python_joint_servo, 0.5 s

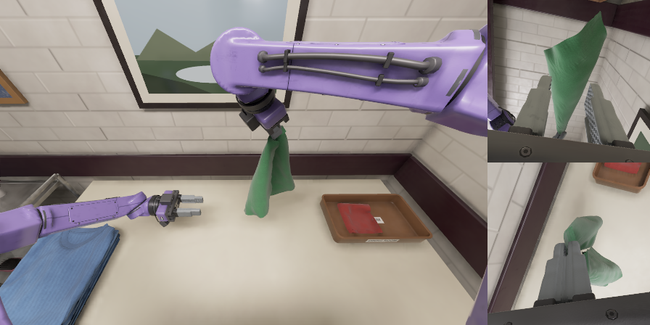R joints 148 11 63 88 -28 -117 -20, 501 -76 520, 40 -39 -83, -84 -52 -17, 2. L joints 103 58 39 97 46 -74 -115, 469 156 243, 1 -100 -3, 100 1 0, 38. Torso joints 817. Base. Head 0 43. Camera 133 0 758, 73 0 -68, 0 -100 0
right.servo_j([2.578, 0.198, 1.100, 1.533, -0.484, -2.036, -0.346])
right.gripper.move(0.002)
left.servo_j([1.793, 1.021, 0.681, 1.691, 0.810, -1.289, -2.004])
left.gripper.move(0.038)
torso.move(0.817)
base.move(0.000, 0.000, 0.000)
head.move(0.001, 0.750)

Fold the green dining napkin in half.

right.servo_j([2.565, 0.205, 1.132, 1.702, -0.793, -2.026, -0.434])
right.gripper.move(0.005)
left.servo_j([1.795, 1.022, 0.681, 1.692, 0.810, -1.288, -2.003])
head.move(0.000, 0.750)
